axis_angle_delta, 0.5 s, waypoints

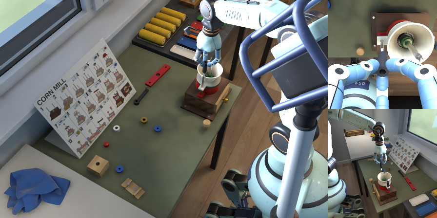R 357 -148 285, 2 -1 -100, -50 -87 0, 12, tips 0 -13 146, 13 7 146, -12 7 145. Base. Camera 20 762 1190, 31 -54 -78, -86 -50 0

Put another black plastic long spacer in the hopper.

position: 0.1 0.1 -0.8; rotation: 0.77 0.63 -0.01 0.4; gripper: 0.0; thumb: 0.0 1.2 -0.6; index: -1.3 -0.9 -0.8; middle: 1.3 -0.8 -0.8
base: 0.0 0.0 0.0
